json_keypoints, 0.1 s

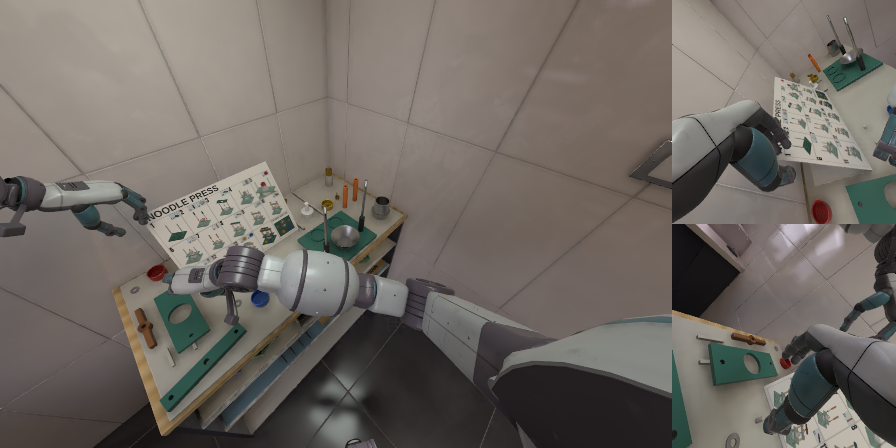R 518 261 956, 38 20 -90, 21 93 29, 104, tips 21 -4 153, 33 120 155, 9 120 154. L 657 395 1119, 19 5 -98, -67 73 -9, 31, tips 22 -32 153, 34 -83 154, 9 -84 155. Base. Head -15 46. Camera 120 -21 1540, 67 -18 -72, -26 -97 0
{"right": {"points": [472.2, 237.4, 1064.1, 505.1, 203.5, 937.5, 531.0, 319.3, 974.1], "thumb": [21.3, -4.4, 153.1], "index": [33.4, 120.2, 154.8], "middle": [8.9, 120.2, 154.2]}, "left": {"points": [634.6, 389.7, 1236.4, 640.1, 414.1, 1116.4, 674.1, 376.9, 1121.0], "thumb": [21.6, -32.4, 153.2], "index": [33.6, -83.3, 154.4], "middle": [8.7, -83.5, 154.8]}, "base": [0.0, 0.0, 0.000], "head": [-0.261, 0.798]}

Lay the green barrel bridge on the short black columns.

{"right": {"points": [481.5, 261.0, 1045.0, 514.8, 235.7, 916.5, 520.8, 353.6, 954.8], "thumb": [21.3, -4.3, 153.1], "index": [33.4, 120.3, 154.8], "middle": [8.9, 120.4, 154.2]}, "left": {"points": [640.3, 429.3, 1247.3, 639.0, 462.6, 1129.3, 676.6, 428.0, 1130.1], "thumb": [21.8, -32.5, 153.2], "index": [34.0, -83.7, 154.9]}, "base": [0.1, -0.2, 0.000]}
